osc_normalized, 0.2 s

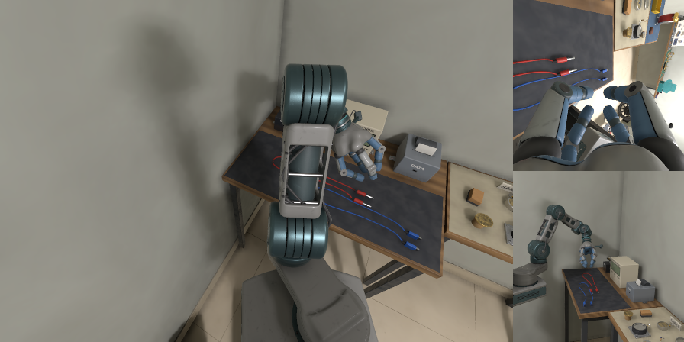R 415 -176 981, -43 -58 -69, -86 3 51, 31, tips 0 -25 157, 25 0 157, 0 25 157, -25 0 157. Base. Camera 14 161 1513, 61 -2 -79, -3 -100 0

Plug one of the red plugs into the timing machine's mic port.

[0.050, -0.049, -0.194, 0.000, 0.000, 0.000, 0.60, 0.000, 0.000, 0.000, 0.000, 0.000, 0.000, 0.000, 0.000, 0.000, 0.000, 0.000, 0.000, 0.000, 0.000, 0.000]
